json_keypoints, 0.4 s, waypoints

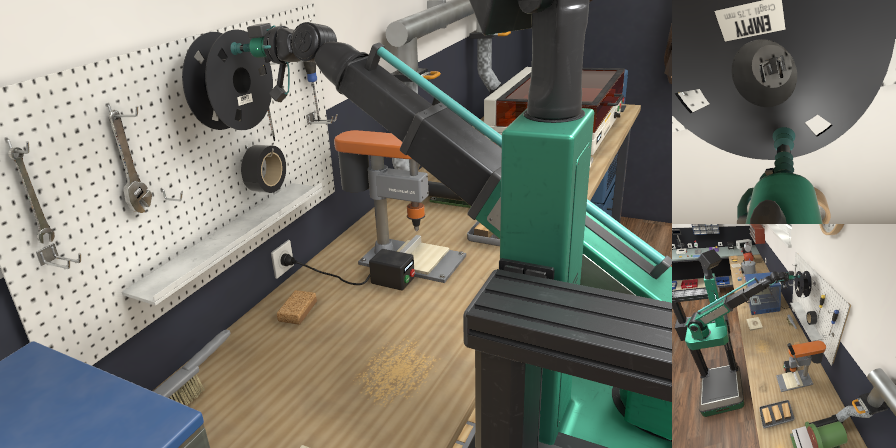R 162 843 689, 0 100 -6, -100 0 0, 0. Camera -778 -4 880, 74 51 -43, 53 -84 -10
{"arm": {"points": [162.0, 723.2, 695.5, 171.7, 843.1, 688.8, 151.7, 843.0, 688.8]}}

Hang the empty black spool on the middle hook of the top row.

{"arm": {"points": [162.3, 772.6, 694.4, 171.9, 892.5, 687.9, 151.9, 892.4, 687.9]}}
